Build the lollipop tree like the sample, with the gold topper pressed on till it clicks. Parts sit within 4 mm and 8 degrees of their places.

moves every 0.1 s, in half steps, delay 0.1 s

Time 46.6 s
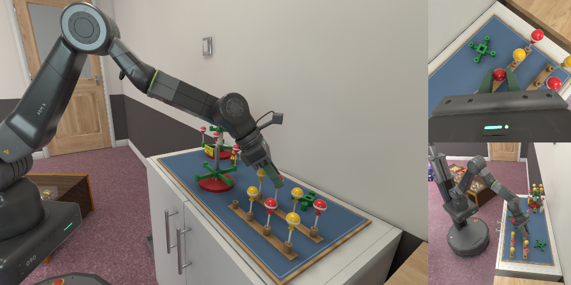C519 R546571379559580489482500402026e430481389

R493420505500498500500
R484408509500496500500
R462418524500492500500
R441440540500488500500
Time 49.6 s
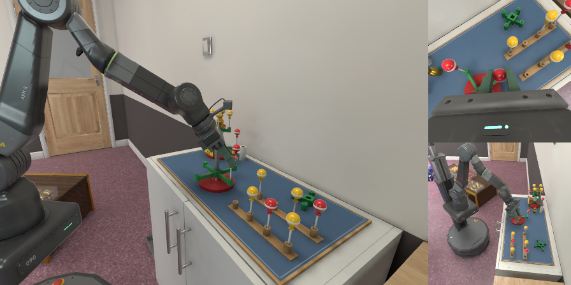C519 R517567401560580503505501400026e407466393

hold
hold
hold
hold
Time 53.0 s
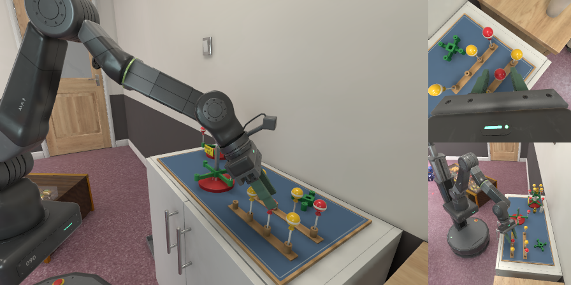C519 R535570354557581486477500403045e423475379

R502514499
hold
R498500501
R498500501500500500478
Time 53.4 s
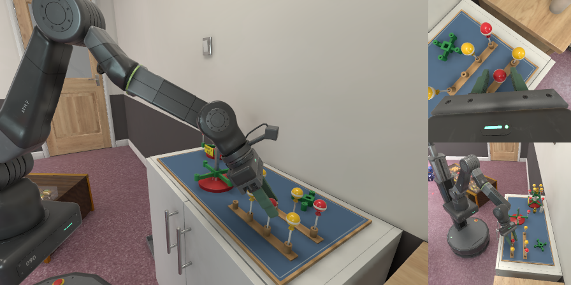C519 R536574354557581486477500403045e426477379

hold
hold
hold
hold
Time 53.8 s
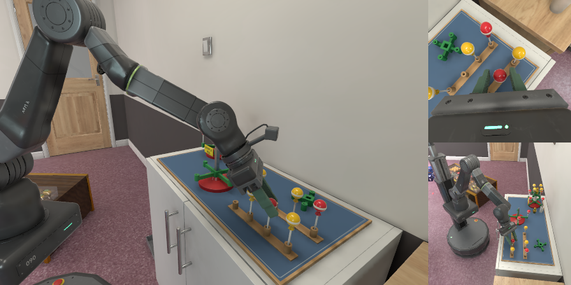C519 R536574354557581486477500403030e426477379

hold
hold
R497498499500500500496
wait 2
R498488501
R498474501
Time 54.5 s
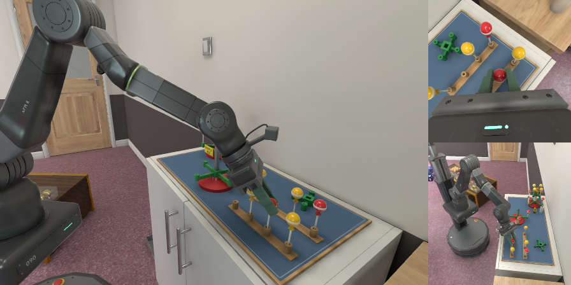C519 R536574354557581487477500403026e426477379

R498450501
R498428501
R494410511500498500500
R487402525500496500500
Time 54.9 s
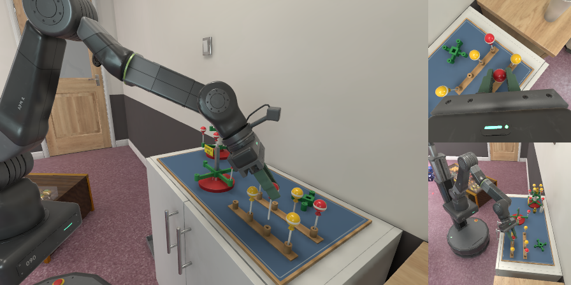C519 R536562355557581487477500403026e422474379

R476408547500494500500
R465424566500490500500
R458446582499486498500
R453464591499486498500
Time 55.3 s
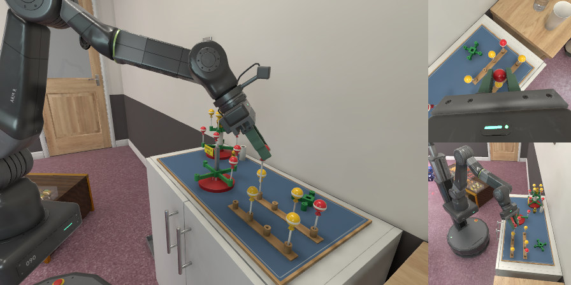C519 R530544366558581490483499401026e411467382

R451474596500486500500
R449480597500484500500
R449480597500484500500
R449482597500484500500
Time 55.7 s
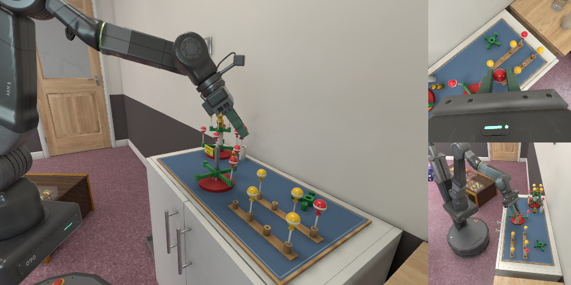C519 R520539386560580496494499400026e399462387

R450482599502484499500
R449482597501484497500
R449484597499484498500
R449492597500484500500
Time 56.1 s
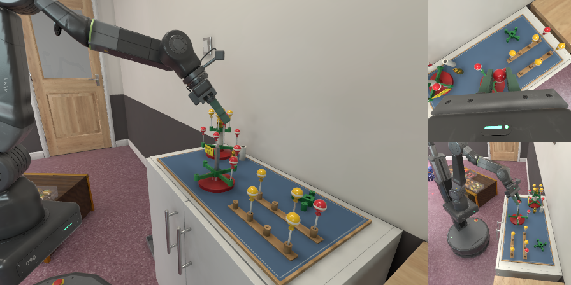C519 R510535408561580502506499400026e390459390

R450508594500484500500
R452530589500486500500
R462558572500488500500
R474580552502492499500
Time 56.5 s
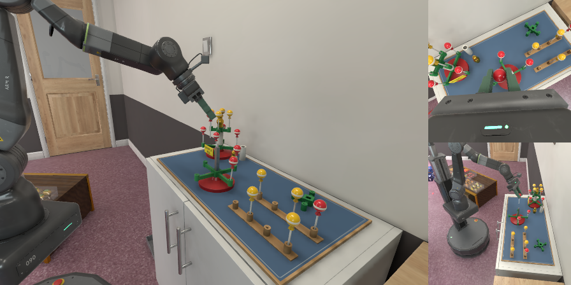C519 R500539427560579508516498401026e384458393

R484586528502494499500
R490578513
R496556502
R497532499
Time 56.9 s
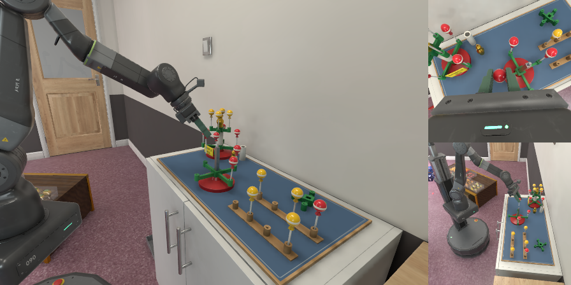C519 R497557433560579511520498402026e389460398

R499514498
hold
hold
hold
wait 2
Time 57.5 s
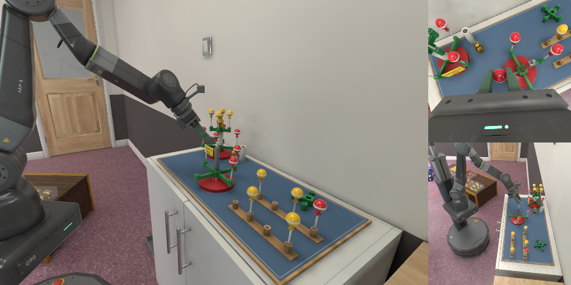C519 R497560433560579511520498402026e392461399

R498498496
hold
hold
R499498498
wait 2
R495504498501500502500
R493510499
